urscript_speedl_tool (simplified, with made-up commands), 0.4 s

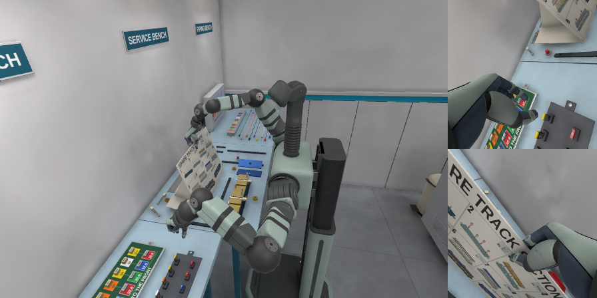R -182 576 1091, 24 97 -5, -95 24 19, 0, tips 13 32 104, 18 42 105, 5 42 105, -10 42 102. L -203 691 634, 0 100 0, 76 0 -65, 12, tips 13 -22 104, 13 -57 106, 6 -37 62, -9 -34 55. Base. Camera 842, -3 48 88, 100 6 0

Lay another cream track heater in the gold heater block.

right: speedl(in_tool([-0.018, -0.051, -0.094, 0.00, 0.00, 0.00]), a=5)
right: rq_move(255)
right: set_thumb([0.000, 0.000, 0.000])
right: set_index([0.000, 0.000, 0.000])
right: set_middle([0.000, 0.000, 0.000])
right: set_ring([0.000, 0.000, 0.000])
left: speedl(in_tool([0.000, 0.000, 0.000, 0.00, 0.00, 0.00]), a=5)
left: rq_move(217)
left: set_thumb([0.000, 0.000, 0.000])
left: set_index([0.000, 0.000, 0.000])
left: set_middle([0.000, 0.000, 0.000])
left: set_ring([0.000, 0.000, 0.000])
set_base([0.000, 0.000, 0.000])
